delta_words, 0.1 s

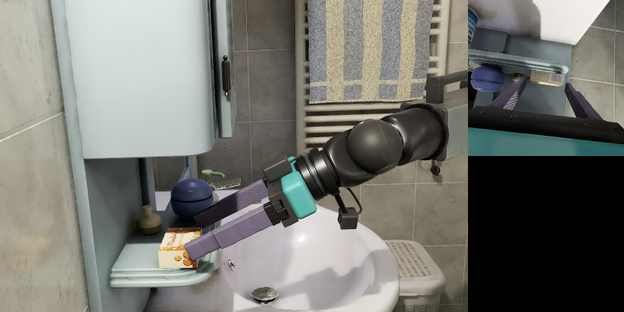R -60 282 657, -90 44 3, -4 0 -100, 94. Camera 1336, -1 25 97, 100 4 0

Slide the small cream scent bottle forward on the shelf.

R right 20 up 15 away 5 cw 1 close 40
